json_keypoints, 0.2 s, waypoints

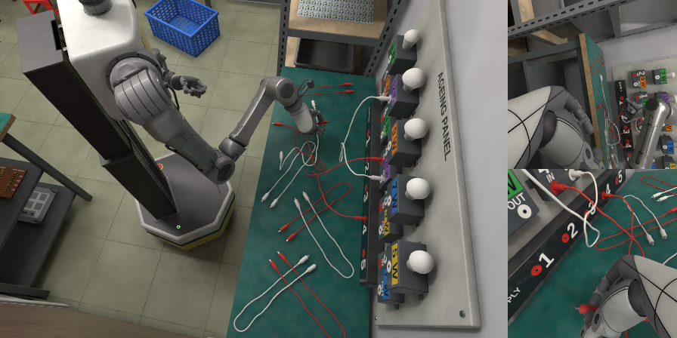R 613 -269 908, 74 11 -66, -21 -90 -39, 1, tips 18 38 122, 19 62 124, 7 49 68, -11 47 60. L 238 85 878, 10 -96 27, -90 3 44, 11, tips 16 -31 123, 18 -70 124, 7 -47 80, -11 -44 71. Base. Camera 140 -790 1868, 16 42 -90, 92 -39 -2
{"right": {"points": [523.6, -282.9, 987.4, 615.0, -259.9, 912.4, 610.7, -278.8, 904.3], "thumb": [17.7, 38.2, 121.9], "index": [18.8, 62.0, 123.7], "middle": [7.2, 48.9, 68.0], "ring": [-10.9, 47.0, 60.2]}, "left": {"points": [226.1, 200.0, 845.6, 224.2, 85.6, 884.9, 252.2, 84.7, 871.3], "thumb": [16.5, -31.3, 122.7], "index": [17.8, -70.2, 123.9], "middle": [6.8, -47.0, 80.1], "ring": [-10.8, -43.9, 71.2]}, "base": [0.0, 0.0, 0.000]}

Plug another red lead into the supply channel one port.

{"right": {"points": [537.8, -291.0, 981.2, 630.9, -277.2, 906.1, 624.3, -294.0, 897.4], "thumb": [18.7, 47.7, 119.4], "index": [20.9, 52.5, 119.2], "middle": [7.2, 48.4, 67.9], "ring": [-10.9, 46.4, 60.3]}, "left": {"points": [226.2, 200.2, 845.7, 224.2, 85.7, 885.0, 252.2, 84.8, 871.4], "thumb": [16.5, -30.7, 122.8], "index": [17.7, -69.8, 123.7], "middle": [6.7, -47.3, 80.6], "ring": [-10.8, -43.9, 71.3]}, "base": [0.1, -0.2, 0.000]}
